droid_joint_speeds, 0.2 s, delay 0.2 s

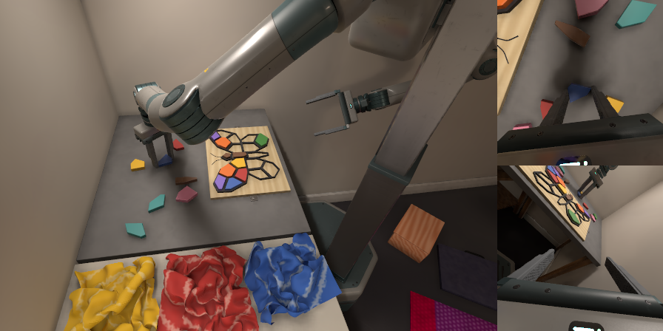R joints -46 23 -25 116 118 -1 13, 233 -85 56, 74 54 -41, 65 -39 66, 128. L joints 30 49 -52 80 57 -73 19, 542 453 6, 0 0 -100, 6 100 0, 56. Torso joints 927. Base. Camera -126 853 691, 42 -59 -69, -78 -62 5

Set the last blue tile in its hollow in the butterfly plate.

[0.00, 0.00, 0.00, 0.00, 0.00, 0.00, 0.00, 0.00, 0.09, 0.02, -0.15, 0.49, -0.04, -0.20, -0.39, 0.61, 0.000, 0.000, 0.000, 0.00]
